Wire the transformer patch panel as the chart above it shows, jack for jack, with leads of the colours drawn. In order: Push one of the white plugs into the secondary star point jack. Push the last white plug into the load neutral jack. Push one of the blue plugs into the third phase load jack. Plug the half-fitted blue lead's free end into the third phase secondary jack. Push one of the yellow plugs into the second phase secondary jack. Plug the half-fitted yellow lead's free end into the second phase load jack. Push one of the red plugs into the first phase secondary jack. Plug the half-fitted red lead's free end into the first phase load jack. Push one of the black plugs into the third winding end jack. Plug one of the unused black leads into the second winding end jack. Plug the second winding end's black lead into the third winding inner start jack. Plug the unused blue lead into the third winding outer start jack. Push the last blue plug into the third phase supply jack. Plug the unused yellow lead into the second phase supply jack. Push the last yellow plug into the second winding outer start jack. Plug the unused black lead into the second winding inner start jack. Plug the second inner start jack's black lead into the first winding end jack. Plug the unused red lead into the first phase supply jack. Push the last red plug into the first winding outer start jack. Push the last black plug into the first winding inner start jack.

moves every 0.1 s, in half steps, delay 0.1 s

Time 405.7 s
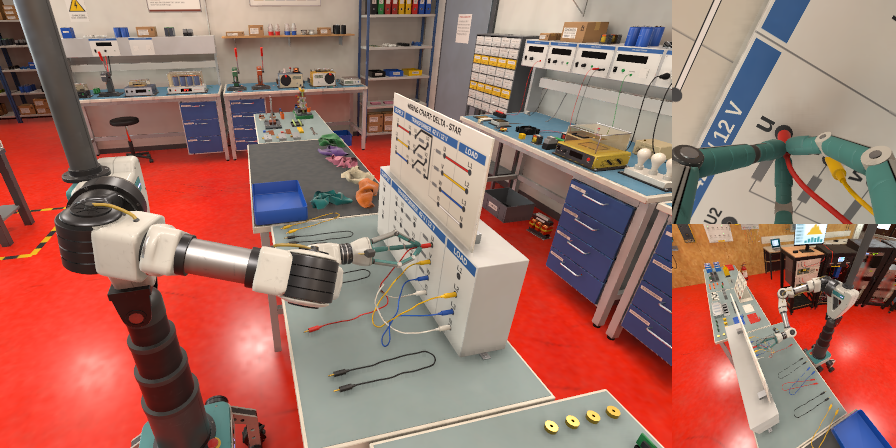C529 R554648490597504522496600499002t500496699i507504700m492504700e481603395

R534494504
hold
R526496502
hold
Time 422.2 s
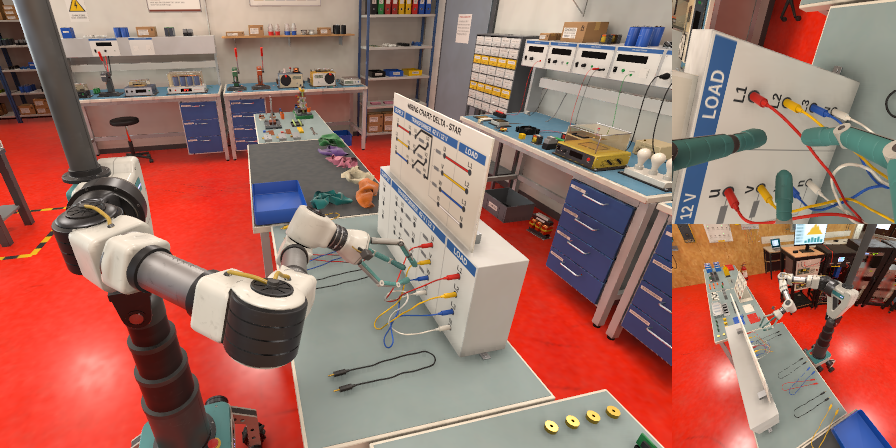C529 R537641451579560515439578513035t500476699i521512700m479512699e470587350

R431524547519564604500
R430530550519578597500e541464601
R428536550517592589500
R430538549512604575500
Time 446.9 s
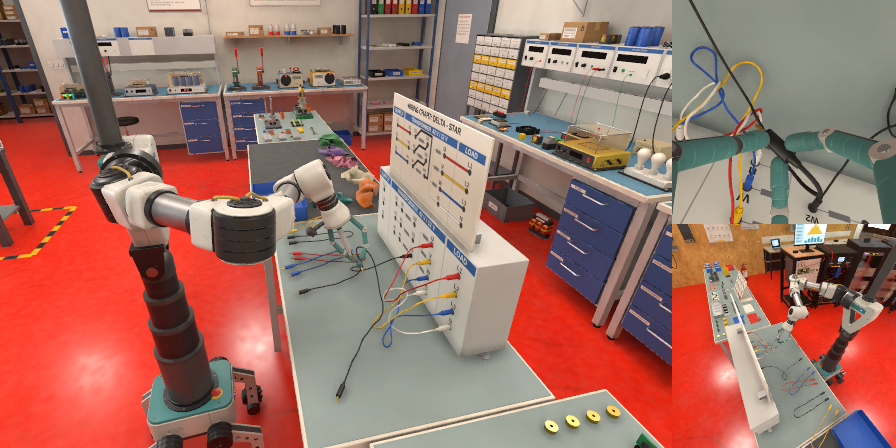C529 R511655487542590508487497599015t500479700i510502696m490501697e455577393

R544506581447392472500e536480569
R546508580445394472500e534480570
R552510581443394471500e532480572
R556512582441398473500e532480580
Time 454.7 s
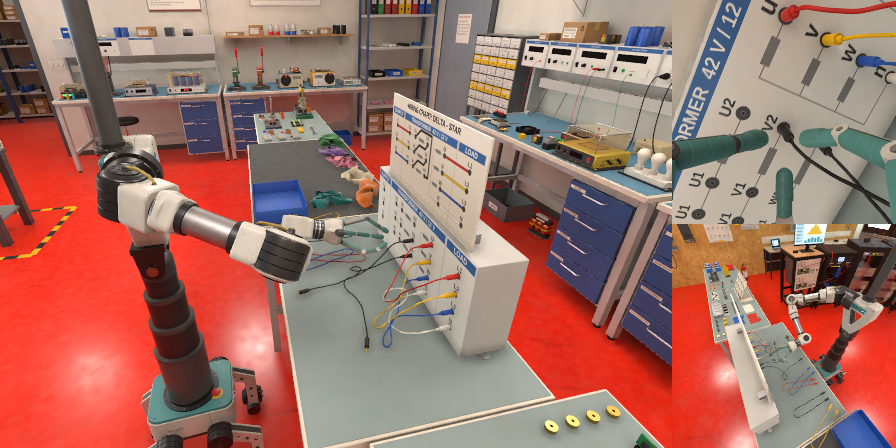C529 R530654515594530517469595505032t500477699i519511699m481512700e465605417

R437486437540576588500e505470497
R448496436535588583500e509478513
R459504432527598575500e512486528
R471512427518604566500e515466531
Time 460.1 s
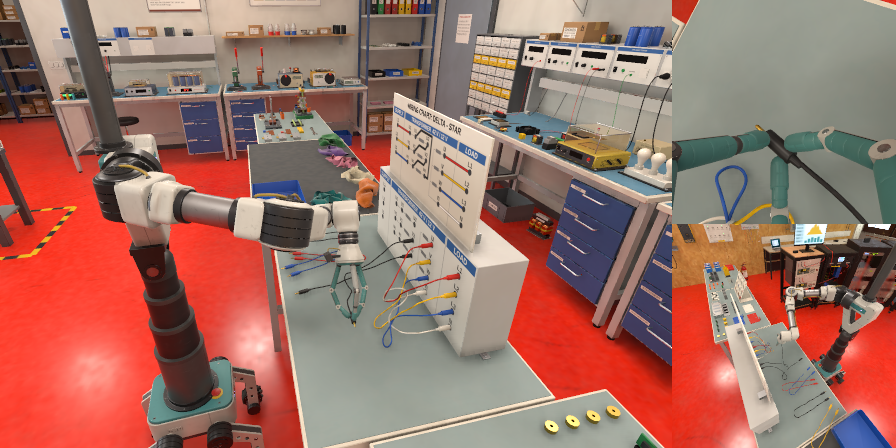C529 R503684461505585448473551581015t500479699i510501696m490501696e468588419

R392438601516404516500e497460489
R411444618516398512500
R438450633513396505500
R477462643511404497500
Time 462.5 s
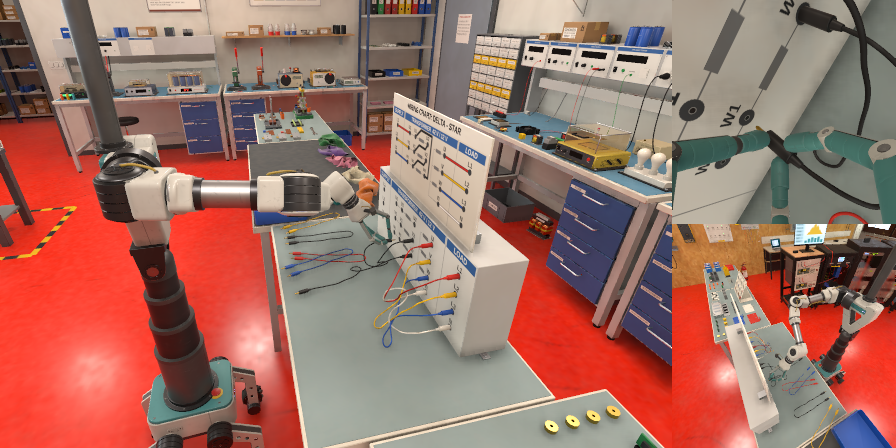C529 R538677548560579513423561483015t500479699i510501696m490502696e471589456

hold
hold
R501498502500498502500
R505496503499498506500
R512496503
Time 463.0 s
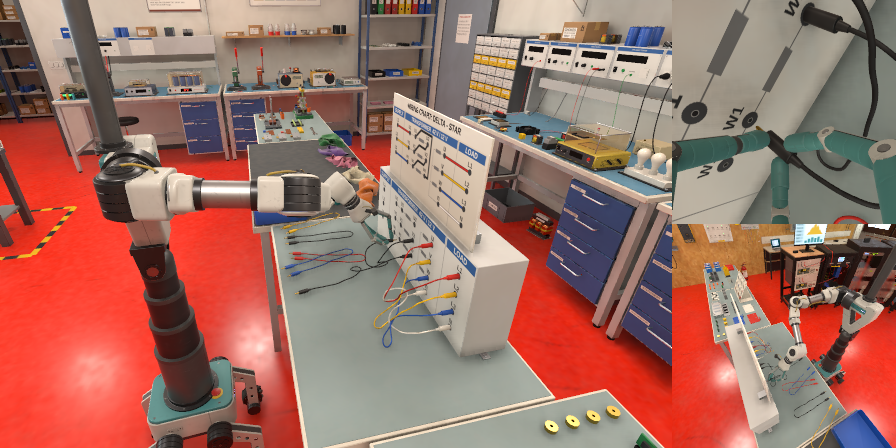C529 R539677548560579513423561483015t500479699i510501696m490502697e471589456

R513496505499500504500
R514498503
R513496505
R513496505
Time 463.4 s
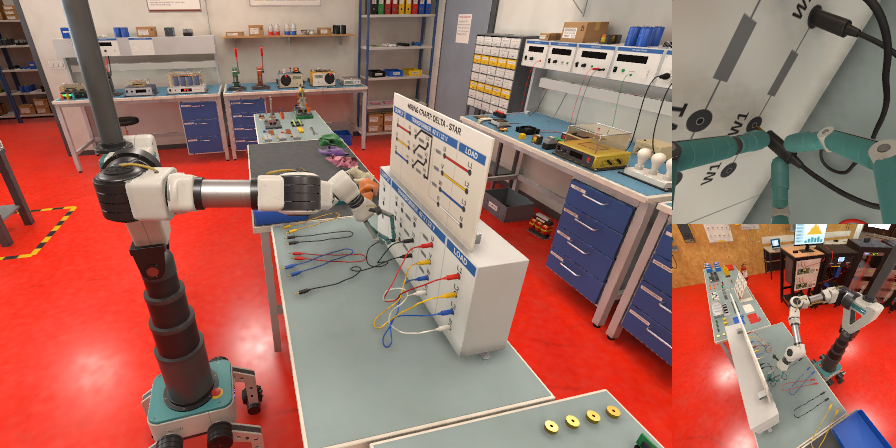C529 R541677549557581513421559482015t500479699i510501696m490502697e471589457

R513494505
R516494504
R518494502
R516496502
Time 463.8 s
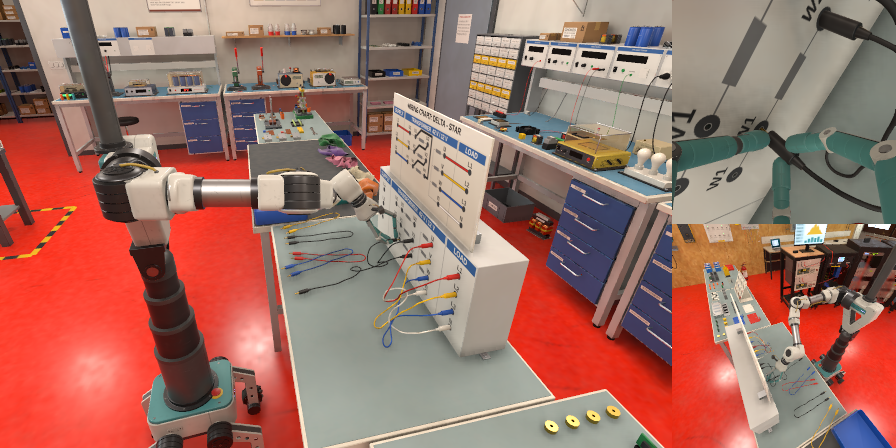C529 R543676550557581513421559482015t500479699i510503696m490504697e471589458

hold
hold
hold
hold
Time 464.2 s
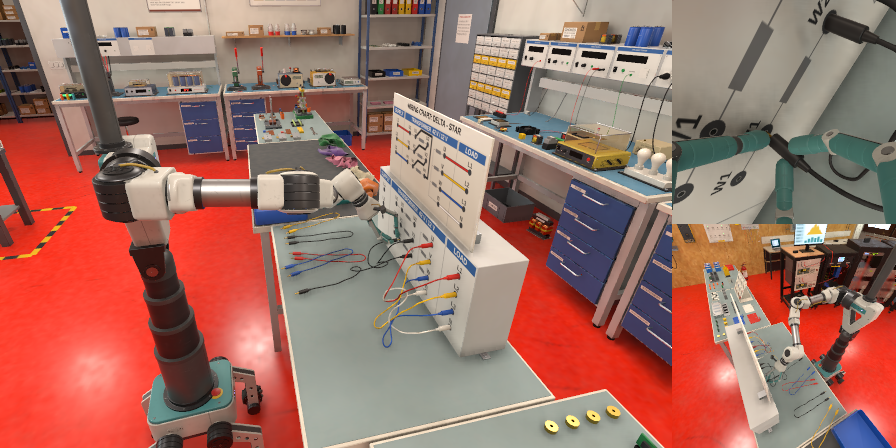C529 R544676550557581513421558482016t500479699i510505696m490506697e471589459

R508498502
hold
R510498502
R510496500
hold
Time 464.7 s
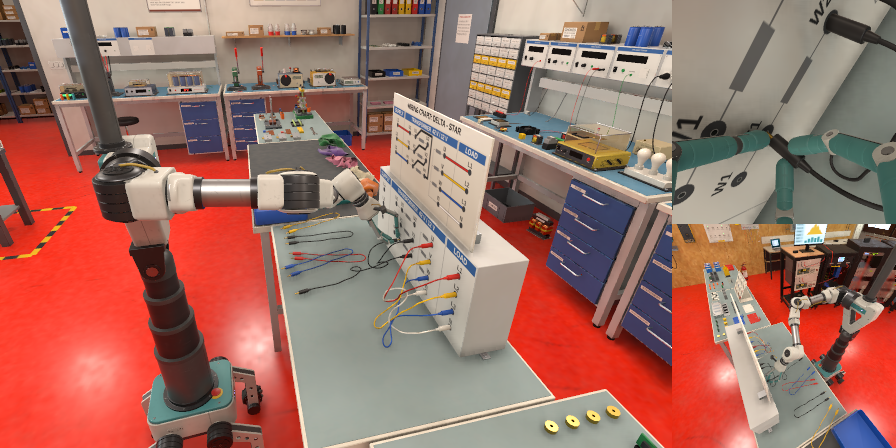C529 R545676550557581513421559482016t500479699i510505696m490506697e471589459

R504496501
hold
hold
R502500500503500480500t500504501i506505504m495503503
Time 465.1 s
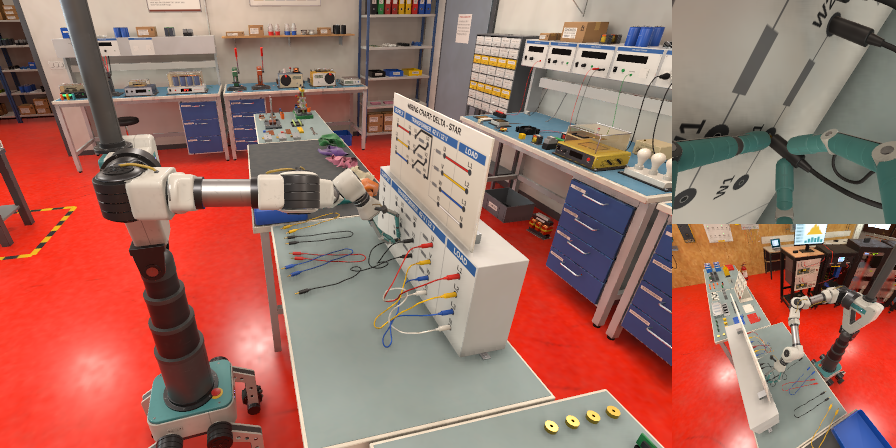C529 R545676550557581513421559482015t500480699i509504696m490506697e471589460

R500502500507500463500t500509498i495498500m506496499
R494508499512500445500t500519492i479488491m522487490
R488510497516500436500t500499501i503502502m497502502
R480514497517500430500i506507503m494506503
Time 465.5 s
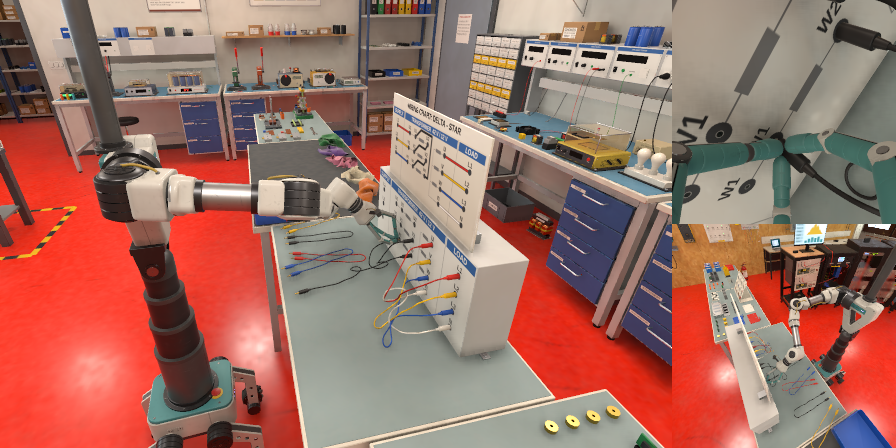C529 R547676550572568515434573485003t500495694i509501697m490502697e471593457

R474516496518500426500t500490504i507508504m494507503
R462522497518498426500i504503501m496505501
R453520497518498428500i500500499m500501500e465618510
R451518496516498436500i499499499m501499499e461612515
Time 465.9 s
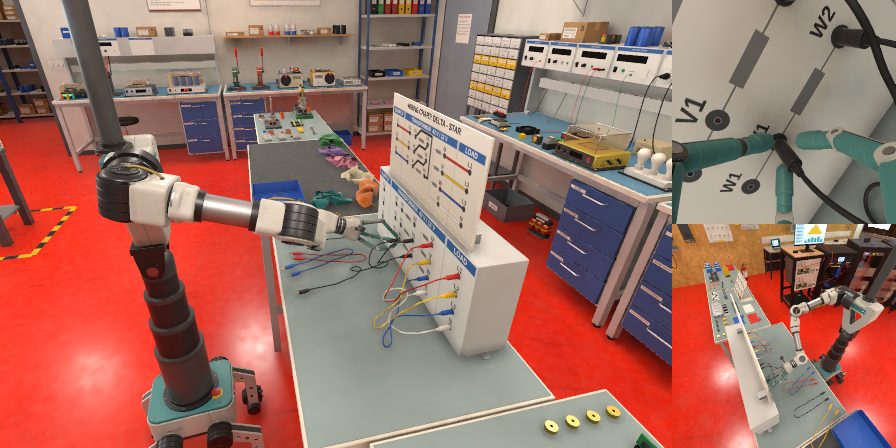C529 R545677549592533520468594492023t500483700i516509700m484510700e469608455

R457516498514498446500e459600517
R469510499507498463500m501499500e470568513
hold
hold
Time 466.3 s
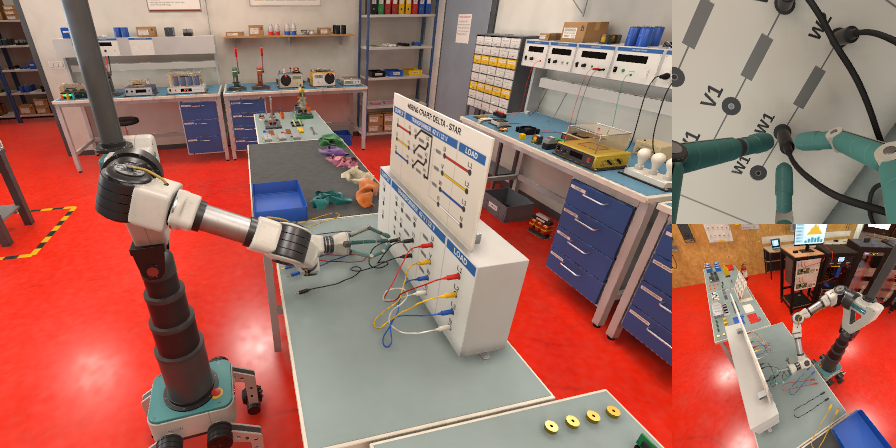C529 R539678548597505522495600499021t500483700i515509699m485509700e463624457

R496500499500500498500
R498498500
hold
hold
R498498501t500503500i498499500m503498500
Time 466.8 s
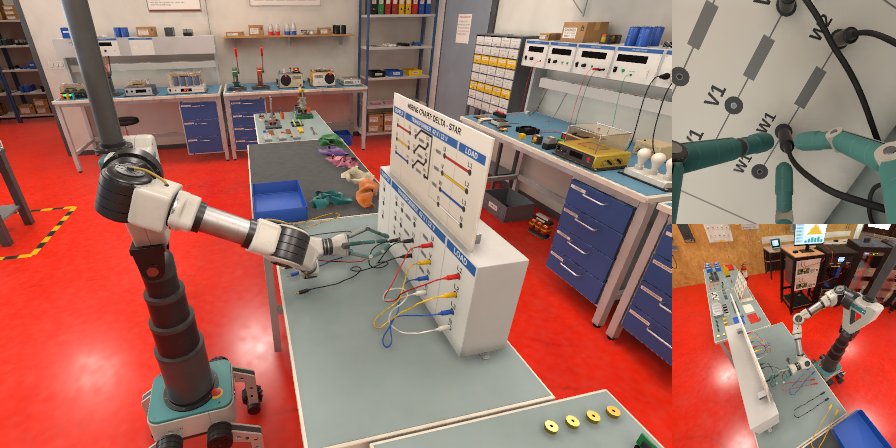C529 R539678548598503522497600499021t500483700i515508699m486509700e462625458

Rt500505500i496498500m505497500
R498500500t500505500i496498500m505497500
Rt500505500i496498500m505497500
R502496500t500505500i496498500m505497500
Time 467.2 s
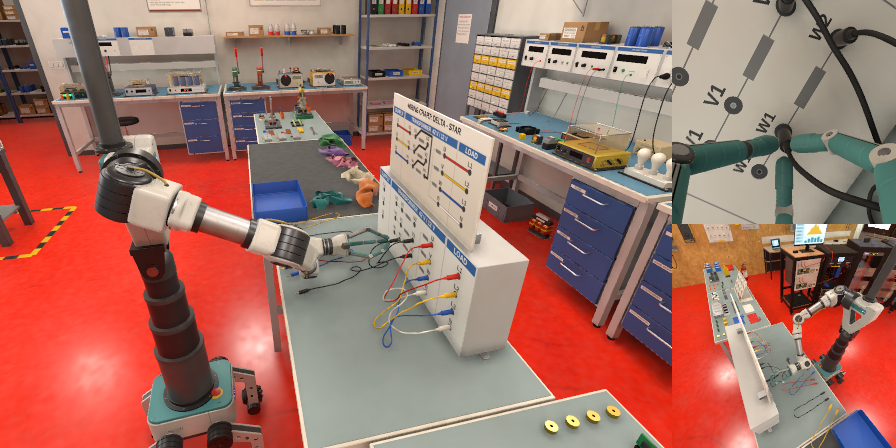C529 R539678548598503522497600499010t500489700i511506699m491506700e462625458

R505492503t500505500i496497500m505497500
R511490505t500505500i500499500m501499500
R516492504t500502499i497498499m504498498
R522494503t500506497i491495496m510495496
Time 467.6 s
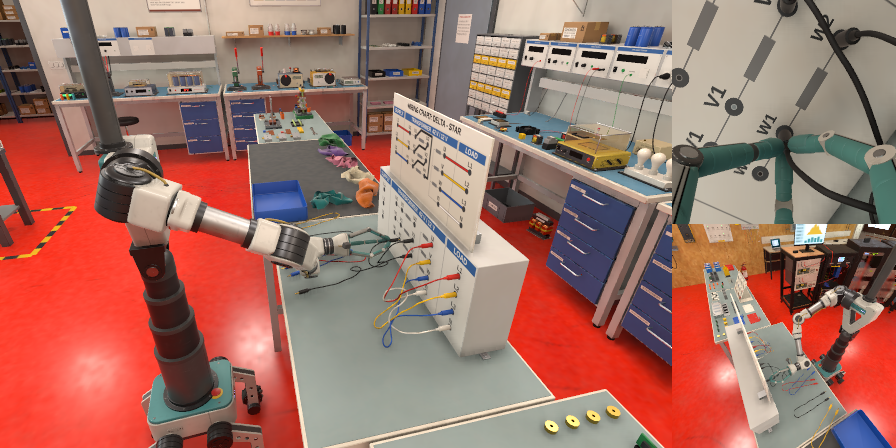C529 R540677548597503522497600499004t500494700i510506700m493504700e462625458

R524496502t500510496i485492494m515492494
R528494503t500511496i483491494m516491494
R533494502
R533492502
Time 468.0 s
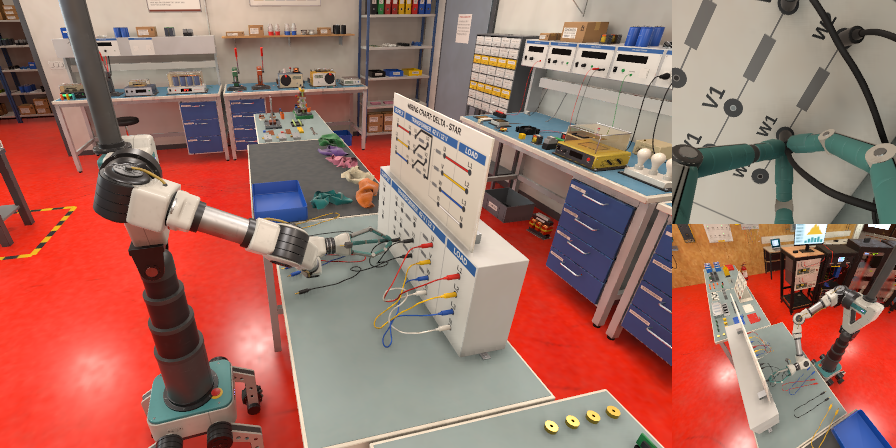C529 R541677549597504522496600499002t500495699i510504699m495503699e462625458

hold
hold
hold
R516492496t500508497i486493495m513493494
R504492493t500497499i496499498m502499498
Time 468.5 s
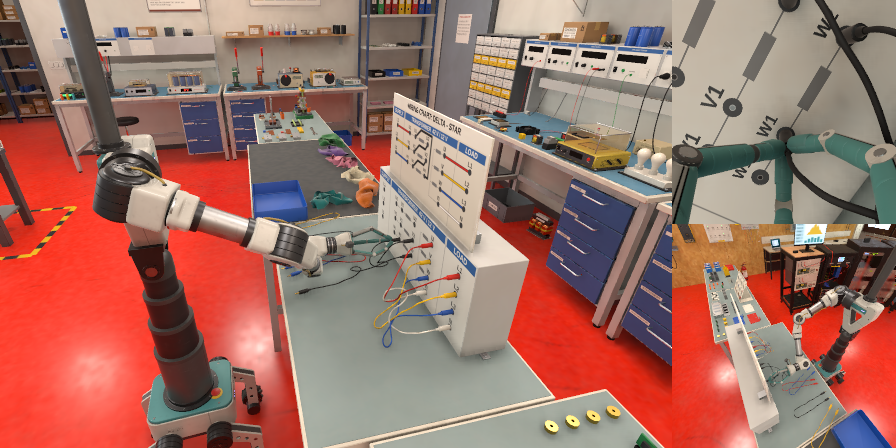C529 R542677549597504523496600499002t500495699i509505699m494503699e462625459

R490490491t500486501i507505500m490506500
R474488487500502500500t500482502i512507501m486508501
R451482488499500504500i512507501m487509501e508486475
R433474487498500510500t500495500i506503500m493504500
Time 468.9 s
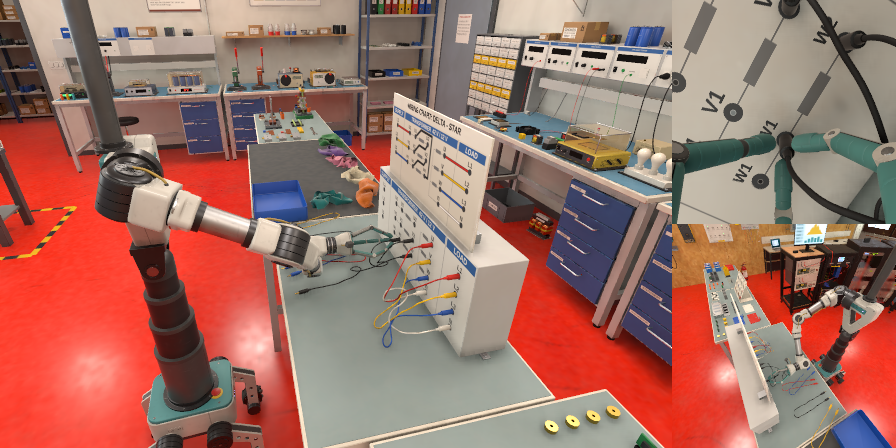C529 R541677548598504522496600499023t500482699i515509699m485508699e462625457

R422456483497500522500i501500500m499501500
R416438473495502536500
R417418452493506562500e531418411
R420410433490512588500e528402398
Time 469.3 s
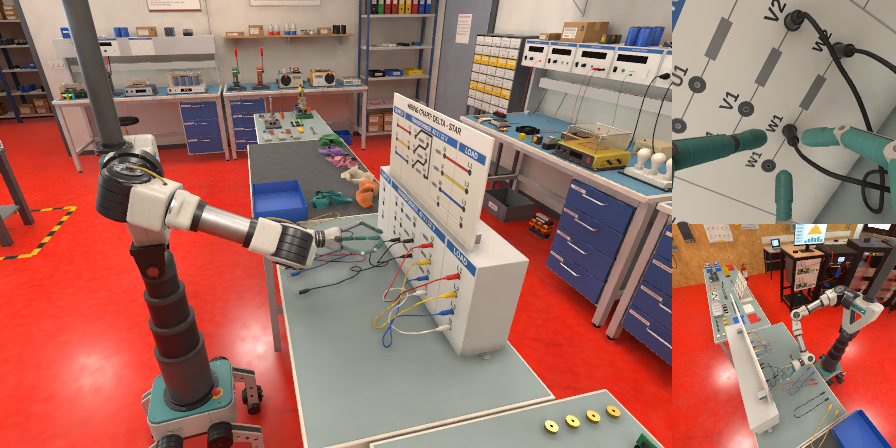C529 R530672545597515522485599497035t500477699i520512699m479512700e465620450

R431410421489516602500e521400400
R438420419487518608500
R445434414492528607500
R450446409498544609500
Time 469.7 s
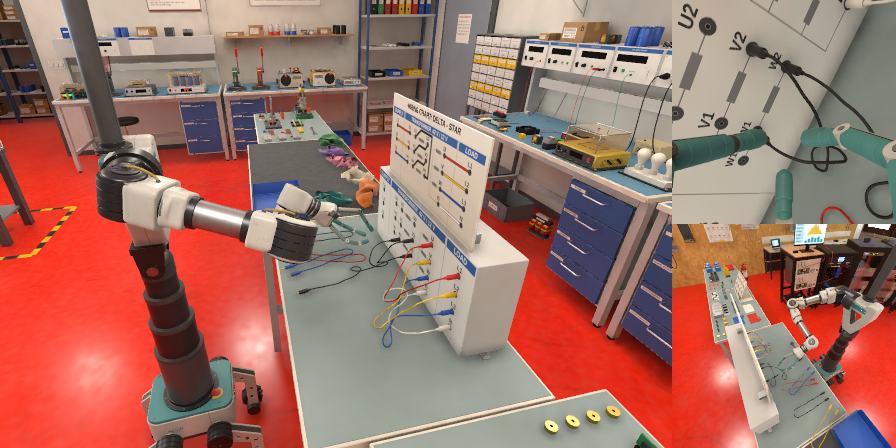C529 R518662532578562512438579496034t500477699i520512699m479512700e469604434

R451462407503566602500
R452476410508586591500
R453492414506604574500e499488487
R457506417502614558500e498486483
